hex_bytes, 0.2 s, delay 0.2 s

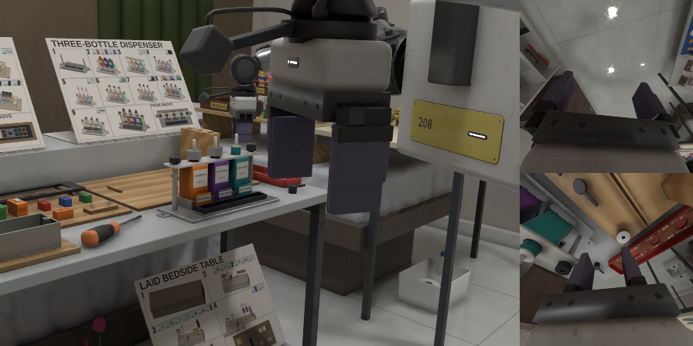R -37 261 1526, 0 100 -1, -21 1 98, 45. L 50 106 444, 0 100 0, -38 0 93, 94. Base. Camera 400, 1 23 97, 100 -4 0

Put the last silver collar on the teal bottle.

78C84A9617F980147F851800800800800800800000800800800
